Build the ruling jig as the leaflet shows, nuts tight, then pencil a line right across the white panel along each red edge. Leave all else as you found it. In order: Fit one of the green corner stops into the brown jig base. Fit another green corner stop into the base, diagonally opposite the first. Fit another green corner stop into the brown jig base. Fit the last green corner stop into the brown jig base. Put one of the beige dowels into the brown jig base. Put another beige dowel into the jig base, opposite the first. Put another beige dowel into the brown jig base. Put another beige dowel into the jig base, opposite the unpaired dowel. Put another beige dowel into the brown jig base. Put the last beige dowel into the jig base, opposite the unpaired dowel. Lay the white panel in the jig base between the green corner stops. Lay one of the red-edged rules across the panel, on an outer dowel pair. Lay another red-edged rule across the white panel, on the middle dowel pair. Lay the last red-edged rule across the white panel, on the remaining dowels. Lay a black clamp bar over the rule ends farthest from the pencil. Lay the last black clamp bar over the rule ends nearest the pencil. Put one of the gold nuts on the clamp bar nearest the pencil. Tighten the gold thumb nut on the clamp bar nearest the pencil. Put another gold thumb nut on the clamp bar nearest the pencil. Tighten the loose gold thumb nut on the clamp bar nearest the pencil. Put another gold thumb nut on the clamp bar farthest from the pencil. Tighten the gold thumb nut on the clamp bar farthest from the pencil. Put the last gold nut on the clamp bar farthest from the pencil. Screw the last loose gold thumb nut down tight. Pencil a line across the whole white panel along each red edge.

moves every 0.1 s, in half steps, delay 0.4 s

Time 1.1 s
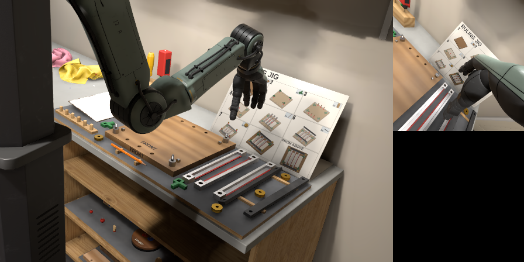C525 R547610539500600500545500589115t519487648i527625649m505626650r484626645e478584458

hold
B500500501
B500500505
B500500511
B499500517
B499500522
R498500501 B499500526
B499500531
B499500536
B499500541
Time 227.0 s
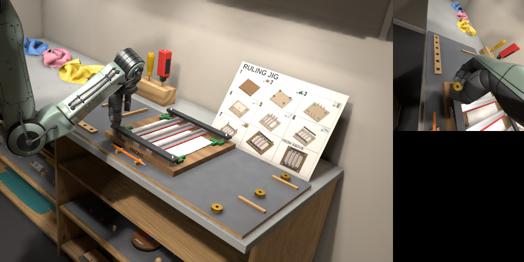C525 R449641562500600498476502597025t519534649i531578650m508579650r487549579e400626492

R498500500500568498500t502511497i499495499m500495498r500500496
R498498500500572498500i499494499r500500497
R500498500500572498500r500500497
R500498500500570500500r500501497
R500498500500568498500
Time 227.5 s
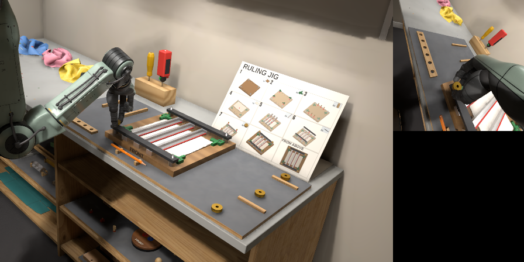C525 R448641561499600498508502600022t519537648i531577650m508578649r487549576e393626487

R500498500500568498500r500501497
R500498500500568498500
R500498500500568500500r500501497
R500498500500570500500
R500498500500574500500
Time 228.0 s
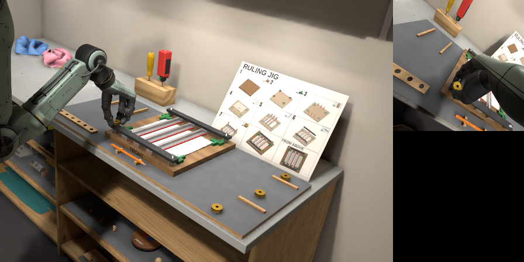C525 R448641562498600499568502573021t519537648i531577650m508578649r487549571e386626479

R500498500500568500500t502511497r500501499
R502498500498540500500
hold
hold
R500498498500494502500t502510498
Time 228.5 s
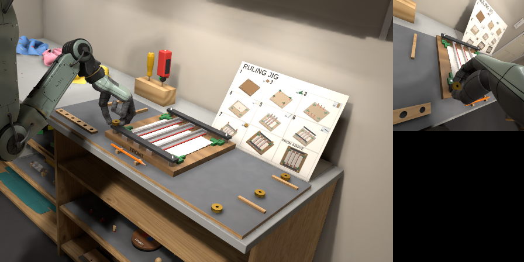C525 R448641562499600501599501515021t519537648i531577650m508578649r487551568e390626484

R500498500500486502500t501505499i499498499m500498499
R500496500500470500500t499500500i499500500m500501500
R500496498500454500500t499500500i500501500
R500494498500442500500t500499500m500501500
R500494498502432500500i500501500m500501500
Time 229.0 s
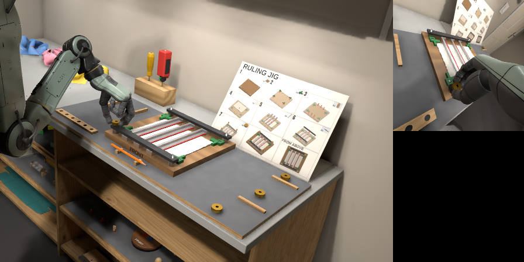C525 R448641562499600500600501498021t519537648i531577650m508577649r487551567e392626488

R500498500502430500500t500498500i500501500m500502500
R500500500502430500500i500502500m500502500
R500500498502432500500i500501500m500501500
R500500498502432499500t500499500i500501500r500498505
R500500500500432500500t500499500r500498506
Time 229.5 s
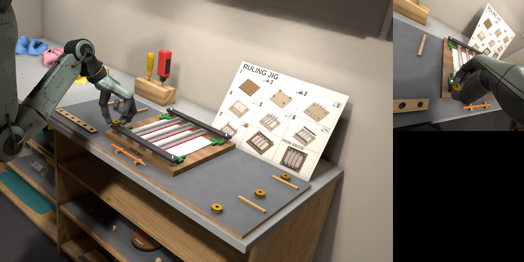C525 R448640562498600499591502542025t519535649i531579650m508579649r487551567e388626480

R500500500500430500500t500498500r500500508
R502502500500428500500r500499507
R502504500500422502500r500499506
R500504500500416502500m500501501
R502502499500434502500
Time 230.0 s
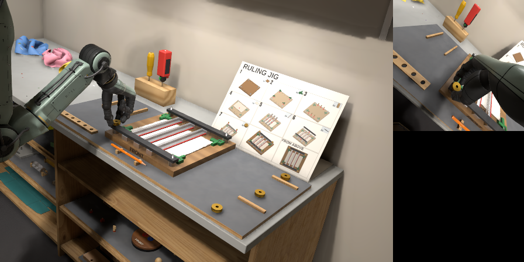C525 R448640561499600499546502589029t519533649i531581650m508581649r487550571e387626481

R502502499500470502500
hold
hold
Rt500501500i500498500m500499500r500500501
R500500502500504500500t500504500i500495500m500495500
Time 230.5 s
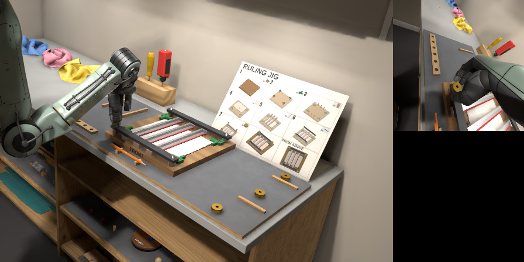C525 R449641561501600499478501597031t519531649i531581650m508582650r487549579e399626491

R500500502500506500500t500505500i500494500m500494500
R498500500500512500500t500505500m500495500
R499500498500518500500t501502499i499498499m500499499r500500499
R500500498500532502500t501507498i499496498m500497498r500500497
R500500500500546500500t502511497i499494498m500494497r500500496
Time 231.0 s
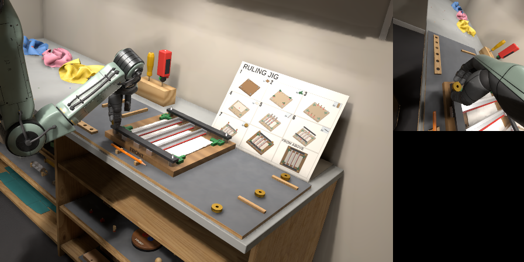C525 R449641561500600499475501597030t519532649i531580650m508581650r487549580e400626491

R498500500500560500500
R498498500500570500500t502511498i499493499m500494498r500500497
R500498500500574498500i499493498r500500497
R500500500499572498500m499493498r500500497
R498500500500568498500t502511497r500500497
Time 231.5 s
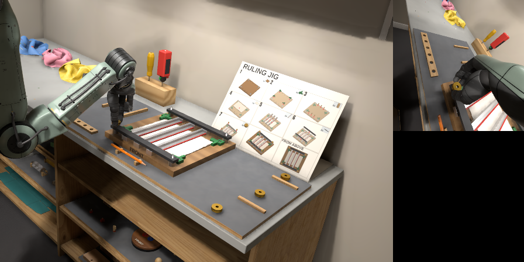C525 R448641562499600499501501600022t519536648i531576650m508578650r487549577e394626488

R498500500500566498500r500501497
R500500500500568500500
R500500500500568500500r500501497
R500498500498568500500
R500500500498572500500
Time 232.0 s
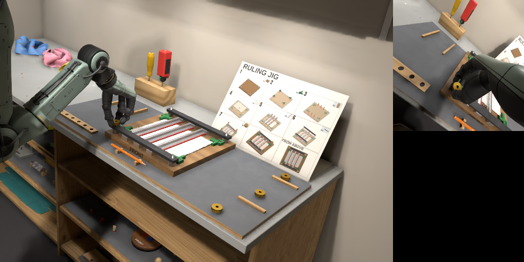C525 R448641562498600499557502582021t519536649i532576650m508577650r487549573e386626479

R500500500500576500500i498493498r500501498
R498498500500558500500
R498498500498526500500
hold
hold
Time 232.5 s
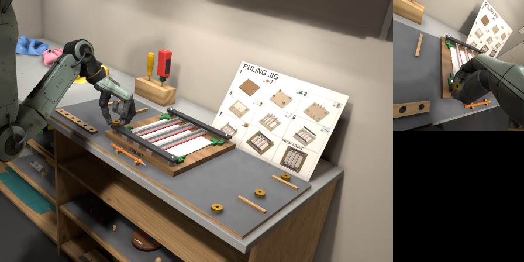C525 R448641562498600500597501523021t519536648i532576650m508577650r487550569e390626483

R500498498500494502500t501507498i499495498m500496498
R500498498500486502500t500502500i500498500m500499500
R499498498500470500500t499500500i500501500m500501500
R499496498500454500500t499500500
R500494498500440500500t499499500m500501500
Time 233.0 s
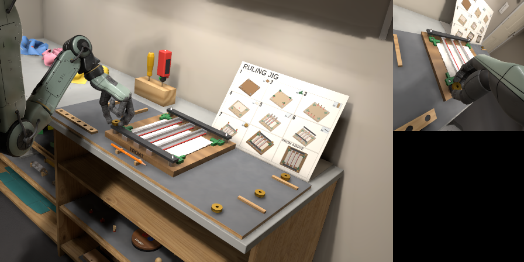C525 R448641562499600501600501497021t519537648i531576650m507577650r487551567e392626489

R500496500502430500500i500500499m500501500
R500496500502428500500t500497500i500502500m500503500
R500498500502430499500i500503500m500503500
R500498500502432499500
R500498500502432500500r500498505
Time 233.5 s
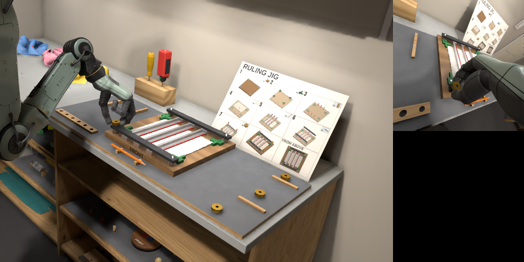C525 R448640562498600499596502529025t519535649i531579650m507578650r487551567e390626482

R502498500502430500500i499500500r500499506
R502500500502428500500r500500508
R502502500502426500500t501499500m501500500r500499507
R502502500500422500500r500499506
R502504499500416502500
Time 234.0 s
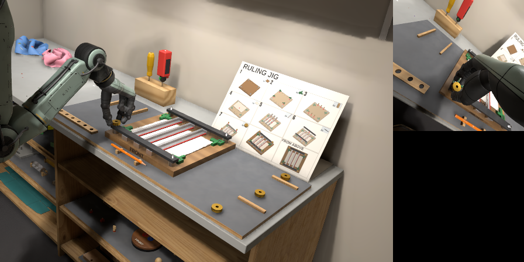C525 R448640562499600498558502582030t519532649i531581650m507582650r487550568e386626480

R502502499500434502500
R502500500500470502500
hold
R498498500500500500500
Ri500499500m500499500
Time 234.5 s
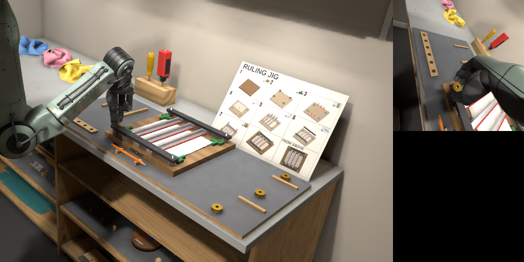C525 R448641561500600498488502599031t520531649i530581650m508582650r487549579e397626489

R502500500500502500500t500504500i500496500m500495500
R501500502500506500500t500505500i500495500m500494500
R500500500500510500500i500495500
R498500500500514500500t500501500i500499500m500498499
R498500500500526500500t500506498i500498499m499496498r500500499
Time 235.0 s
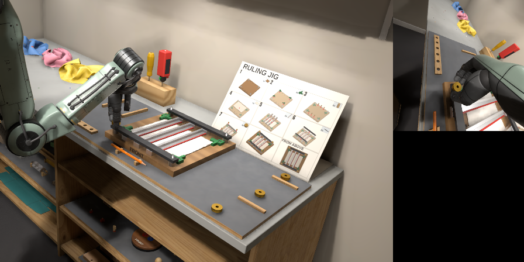C525 R448641561500600498475502597031t520531649i530581650m508581650r487549579e400626492

R498500500500540500500t501510497i499495498m499494497r500500496
R500500498500554500500t502512497m499493497
R498500500500568498500t502512497i499494498m500493497r500500496
R498500500500574498500m500493498r500500497
R498498500500572498500r500500497
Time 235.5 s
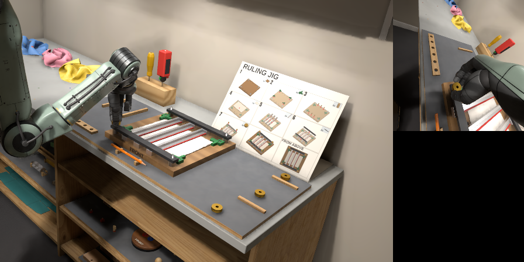C525 R448641562500600498488502599024t519534649i531577650m508578650r487549579e397626490

R498498500500568498500i499495499r500501497
R500500500500568498500
R500498500500568498500r500501497
R498498500500568500500
R500500500500566500500t502511497i499494498r500501497
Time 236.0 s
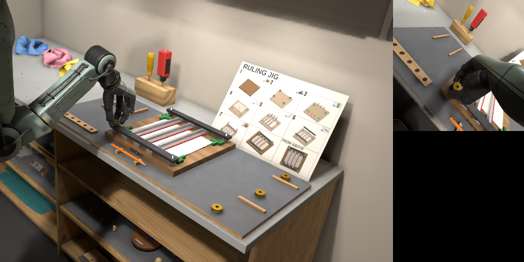C525 R448641562499600498547502588021t519536648i531576649m508577650r487549573e387626481

R500500500500570500500
R500498500500576500500
R500498502498568500500
R500498502498540500500
hold
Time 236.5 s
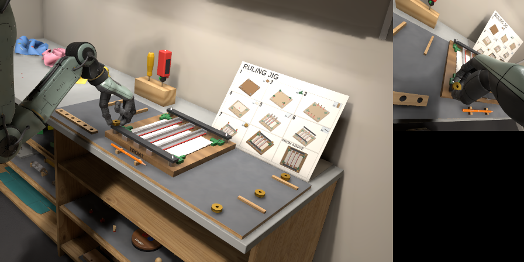C525 R448641562498600500591501542021t519536648i531577650m508577650r487550569e388626480

hold
hold
hold
hold
hold
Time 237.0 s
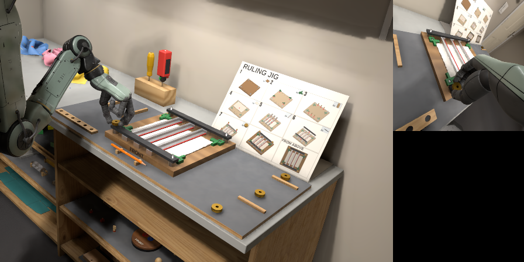C525 R448641562499600500600501496021t519536648i531577650m508577650r487551568e392626489

R498496500
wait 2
R500498500500494500500t501507498i499496499m500495498
R500496500500486500500t500502500i500499500m500499500
R498494500500472500500t500499500i500501500m500501500
R498494500500456500500
R500494498502440500500i500501500m500501500
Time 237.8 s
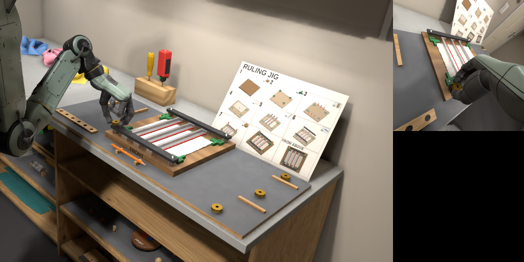C525 R448641562499600500600501498021t520536648i531577650m508577650r487551568e392626489

R500496498502432500500t500499500
R499498498500430500500t500498500i500502500m500502500
R500500500500432500500
R500500500502432500500i500501500
R500500498502432500500r500500501
